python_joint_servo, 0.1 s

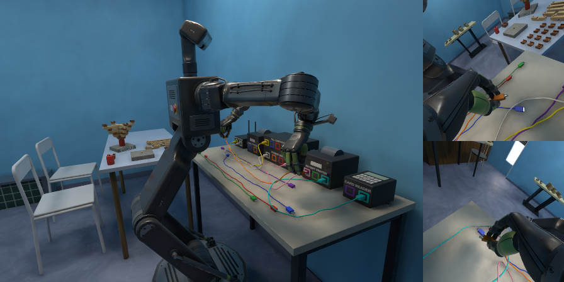R joints 98 71 -115 114 -82 108 36, 283 -400 135, 3 -15 -99, -98 -19 0, 6, tips 14 36 124, 25 56 126, 7 58 125, -10 42 56, -22 41 51. L joints 100 42 -117 118 -65 95 60, 286 229 147, 3 15 -99, 97 -24 -1, 6, tips 14 -36 124, 25 -57 126, 7 -57 125, -10 -41 57, -22 -41 52. Torso joints 432. Base. Camera -275 -993 444, 35 91 -24, 93 -37 -5
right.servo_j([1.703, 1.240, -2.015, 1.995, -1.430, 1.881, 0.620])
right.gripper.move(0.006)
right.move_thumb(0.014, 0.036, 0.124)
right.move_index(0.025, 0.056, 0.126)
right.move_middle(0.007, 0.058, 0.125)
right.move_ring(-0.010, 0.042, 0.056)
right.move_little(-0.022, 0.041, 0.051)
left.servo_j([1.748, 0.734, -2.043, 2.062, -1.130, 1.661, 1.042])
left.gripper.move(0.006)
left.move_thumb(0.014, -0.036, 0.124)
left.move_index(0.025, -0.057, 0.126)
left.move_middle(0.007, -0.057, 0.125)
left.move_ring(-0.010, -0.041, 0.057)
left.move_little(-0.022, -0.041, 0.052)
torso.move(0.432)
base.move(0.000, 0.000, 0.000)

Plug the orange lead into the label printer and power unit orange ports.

right.servo_j([1.745, 1.180, -1.975, 2.064, -1.396, 1.955, 0.625])
right.gripper.move(0.000)
right.move_thumb(0.018, 0.061, 0.114)
right.move_index(0.021, 0.042, 0.120)
right.move_middle(0.006, 0.046, 0.120)
right.move_ring(-0.010, 0.043, 0.056)
right.move_little(-0.022, 0.042, 0.051)
left.servo_j([1.801, 0.679, -2.008, 2.060, -1.112, 1.751, 0.954])
left.gripper.move(0.000)
left.move_thumb(0.017, -0.057, 0.116)
left.move_index(0.022, -0.044, 0.121)
left.move_middle(0.006, -0.048, 0.120)
left.move_ring(-0.010, -0.042, 0.057)
left.move_little(-0.021, -0.041, 0.051)
torso.move(0.433)
